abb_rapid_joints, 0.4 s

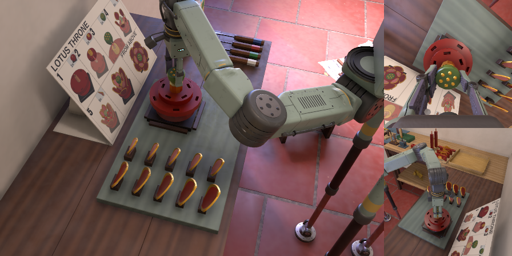R joints -52 104 76 99 73 102 -83, 714 -2 179, 0 0 -100, -52 85 0, 48. Torso joints 606. Base. Camera 486 835 971, 13 -63 -76, -97 -26 5
MoveAbsJ [-51.5,104.4,75.6,99.1,73.1,101.6,-82.7], vmax, fine, tool0;
g_MoveTo 48.2;
Set_torso [606.5];
Set_base [0.0,0.0,0.0];

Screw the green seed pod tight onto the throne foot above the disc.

MoveAbsJ [-51.6,104.6,75.9,98.7,72.6,101.2,-30.7], vmax, fine, tool0;
g_MoveTo 39.1;
Set_base [-0.1,0.1,0.0];
